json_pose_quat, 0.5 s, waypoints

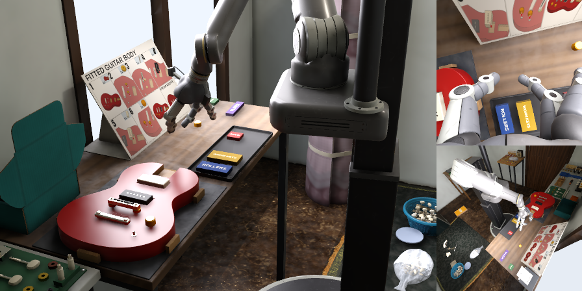R 487 -102 114, 41 -10 -91, -41 -91 -9, 38, tips 0 -32 176, 30 125 157, 0 29 178, -30 125 157. Base. Camera -62 1448 855, 24 -86 -45, -97 -25 -3
{"arm": {"position": [0.487, -0.102, 0.114], "rotation": [0.002, 0.953, -0.215, 0.213], "gripper": 0.038, "thumb": [0.000, -0.032, 0.176], "index": [0.030, 0.125, 0.157], "middle": [0.000, 0.029, 0.178], "ring": [-0.030, 0.125, 0.157]}, "base": [0.000, 0.000, 0.000]}

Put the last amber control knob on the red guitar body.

{"arm": {"position": [0.486, -0.305, 0.093], "rotation": [0.081, 0.903, -0.359, 0.220], "index": [0.030, 0.125, 0.156], "ring": [-0.030, 0.124, 0.157]}}
